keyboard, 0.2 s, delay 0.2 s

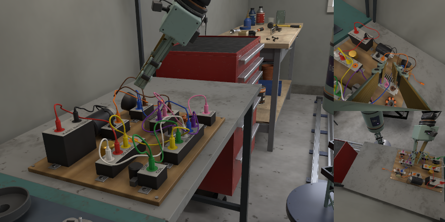R -80 221 890, -56 80 20, 7 -19 98, 22. Base. Camera 397, -2 34 94, 100 5 0

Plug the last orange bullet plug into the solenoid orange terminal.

> d3 w29 i9 q4 l5
